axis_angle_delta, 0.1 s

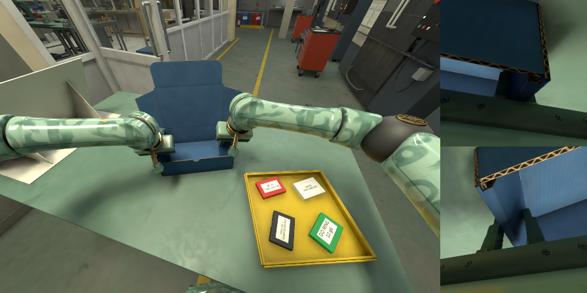R 575 -24 45, 35 21 -91, -11 98 18, 31. L 545 206 25, 44 5 -90, -13 99 0, 10. Base. Head 0 46. Camera 181 0 440, 69 0 -72, 0 -100 0

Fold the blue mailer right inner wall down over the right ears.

right position: 0.2 -0.1 -0.6; rotation: -0.71 -0.70 -0.09 5.7; gripper: 2.1
left position: 0.1 -0.1 -0.3; rotation: -0.16 -0.86 -0.48 0.7; gripper: 0.8
base: 0.0 0.0 0.0
head: 0.1 0.0
